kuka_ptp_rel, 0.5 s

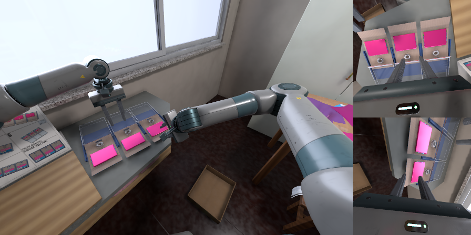R joints 87 32 -98 128 -138 72 -12, 596 -27 76, 57 30 -76, 68 35 65, 43. L joints 91 35 -83 92 -89 97 84, 652 197 133, 0 -1 -100, -46 89 0, 49. Torso joints 584. Base. Head -9 40. Camera 139 -13 558, 75 -12 -65, -16 -99 0

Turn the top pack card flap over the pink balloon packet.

R: PTP_REL {A1 -0.26, A2 -4.75, A3 -1.11, A4 -12.38, A5 13.54, A6 -1.74, A7 -9.18}
L: PTP_REL {A1 -1.97, A2 -15.49, A3 -1.79, A4 -18.83, A5 -3.55, A6 -2.94, A7 -4.03}
